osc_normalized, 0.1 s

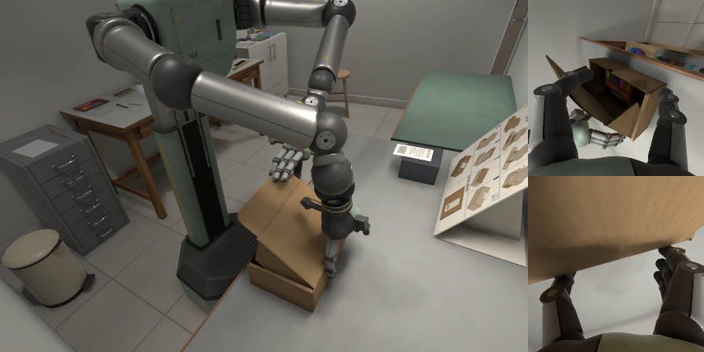R 708 -178 849, 10 18 -98, -2 98 18, 120, tips 0 -70 145, 23 67 147, 0 67 146, -23 67 146. L 506 -124 918, 11 -76 -63, -10 63 -77, 126, tips 0 76 145, 23 -41 146, 0 -78 145, -23 -84 142. Base. Camera 874 -616 1388, -55 61 -58, 78 62 -9

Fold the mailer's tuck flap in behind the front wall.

[0.000, 0.000, 0.000, 0.000, 0.000, 0.000, -0.89, 0.000, 0.000, 0.000, 0.000, 0.000, 0.000, 0.000, 0.000, 0.000, 0.000, 0.000, 0.000, 0.013, 0.000, -0.011, 0.004, -0.054, 0.005, -0.98, 0.000, 0.000, 0.000, 0.000, 0.000, 0.000, 0.000, 0.000, 0.000, 0.000, 0.000, 0.000, 0.000, 0.000, 0.000]
